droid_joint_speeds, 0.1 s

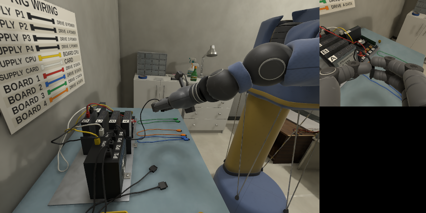R joints 91 -1 102 117 27 21 20, 273 -846 1004, -68 -49 -54, -59 80 1, 0, tips 0 -13 158, 15 5 160, -15 10 160. Torso joints 685. Base. Camera 787 -902 1231, -91 9 -41, 7 100 7

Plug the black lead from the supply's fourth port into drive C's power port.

[-0.04, 0.27, 0.02, -0.45, 0.01, 0.86, 0.39, 1.00, 0.000, 0.000, 0.000, 0.000, 0.000, 0.000, 0.000, 0.000, 0.000, -0.001, 0.000, 0.000, 0.00]
